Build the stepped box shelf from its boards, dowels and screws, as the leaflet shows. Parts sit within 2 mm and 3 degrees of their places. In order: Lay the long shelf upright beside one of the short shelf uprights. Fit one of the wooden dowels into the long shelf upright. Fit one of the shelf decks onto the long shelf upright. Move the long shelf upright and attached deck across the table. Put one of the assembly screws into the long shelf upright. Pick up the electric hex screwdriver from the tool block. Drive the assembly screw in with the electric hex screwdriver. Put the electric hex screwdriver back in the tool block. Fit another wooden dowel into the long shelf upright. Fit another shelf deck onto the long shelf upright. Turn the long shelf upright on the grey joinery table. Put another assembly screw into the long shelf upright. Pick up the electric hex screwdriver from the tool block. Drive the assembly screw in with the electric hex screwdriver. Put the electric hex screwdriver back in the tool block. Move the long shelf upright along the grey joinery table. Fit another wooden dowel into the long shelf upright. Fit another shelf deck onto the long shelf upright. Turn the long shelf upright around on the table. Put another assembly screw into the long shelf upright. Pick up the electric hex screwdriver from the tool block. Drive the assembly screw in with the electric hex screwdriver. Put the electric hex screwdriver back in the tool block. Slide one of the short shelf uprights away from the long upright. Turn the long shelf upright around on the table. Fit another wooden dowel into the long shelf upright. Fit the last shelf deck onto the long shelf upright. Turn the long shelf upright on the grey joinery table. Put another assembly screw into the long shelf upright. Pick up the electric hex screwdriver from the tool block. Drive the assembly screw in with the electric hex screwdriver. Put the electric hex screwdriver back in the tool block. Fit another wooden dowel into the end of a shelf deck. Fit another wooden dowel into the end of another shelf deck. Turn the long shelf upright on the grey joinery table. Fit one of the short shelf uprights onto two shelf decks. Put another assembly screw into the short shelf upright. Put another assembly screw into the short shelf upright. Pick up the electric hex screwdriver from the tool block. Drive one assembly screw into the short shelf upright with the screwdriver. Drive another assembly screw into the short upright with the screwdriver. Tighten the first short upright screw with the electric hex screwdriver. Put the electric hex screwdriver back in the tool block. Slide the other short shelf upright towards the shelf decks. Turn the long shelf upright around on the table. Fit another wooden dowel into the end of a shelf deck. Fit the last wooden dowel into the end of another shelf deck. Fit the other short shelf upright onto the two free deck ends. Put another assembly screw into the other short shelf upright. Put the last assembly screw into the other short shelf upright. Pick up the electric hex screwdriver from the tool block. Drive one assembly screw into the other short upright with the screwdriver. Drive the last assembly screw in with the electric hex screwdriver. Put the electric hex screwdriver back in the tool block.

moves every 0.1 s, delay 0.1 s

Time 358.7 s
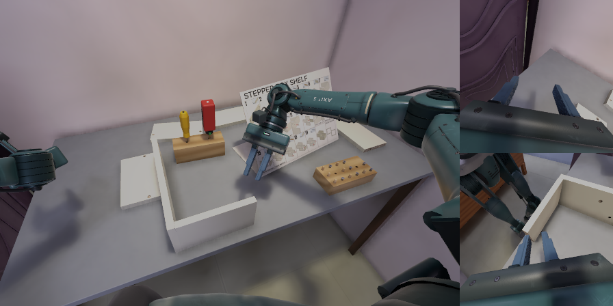C541 R516603346462571441413494550023e588547325 L372600350435553555565501576070e385531261 E478542

R553506512496524500500
R553507513497524500500
R554509513498524500500
R554511513498524499500
R553513514499523498500
